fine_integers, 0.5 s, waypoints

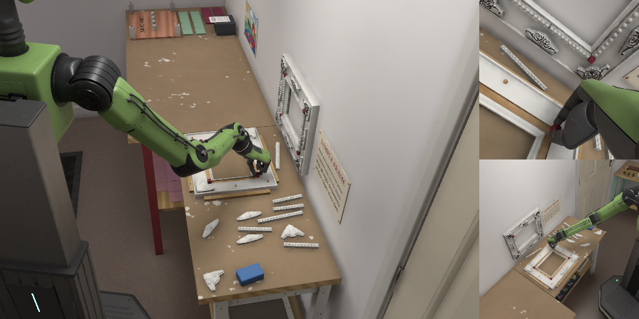R 439 -587 45, 0 0 -100, 27 -96 0, 3, tips 15 34 125, 16 58 126, 7 45 63, -10 43 56. Base. Camera -839 -605 1171, 76 5 -64, 10 -99 3
43924,-58720,4539,-31097,-4342,68,259,1527,3373,12485,1623,5764,12648,656,4500,6266,-1006,4341,5557,0,0,0

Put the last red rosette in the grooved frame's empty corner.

43977,-58909,3579,-30993,-4230,55,4,1587,4571,12103,1771,4670,12220,653,4494,6332,-1004,4345,5550,-29,0,1
